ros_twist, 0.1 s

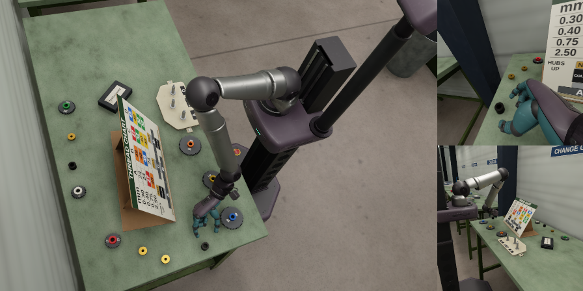R 423 332 55, 5 70 -72, 100 -8 0, 36, tips 15 12 124, 15 82 126, 6 43 74, -10 40 66, -22 39 60. Base. Camera 717 567 1335, -32 -37 -87, -91 36 18

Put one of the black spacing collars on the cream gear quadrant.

twist: {linear: {x: 0.036, y: 0.087, z: -0.048}, angular: {x: 0.00, y: 0.00, z: 0.00}}
gripper: {position: 0.028}
thumb: {thumb_x: 0.000, thumb_y: 0.029, thumb_z: 0.000}
index: {index_x: 0.000, index_y: -0.025, index_z: 0.000}
middle: {middle_x: 0.000, middle_y: 0.000, middle_z: 0.000}
ring: {ring_x: 0.000, ring_y: 0.000, ring_z: 0.000}
little: {little_x: 0.000, little_y: 0.000, little_z: 0.000}
cmd_vel: {linear: {x: 0.000, y: 0.000}, angular: {z: 0.00}}
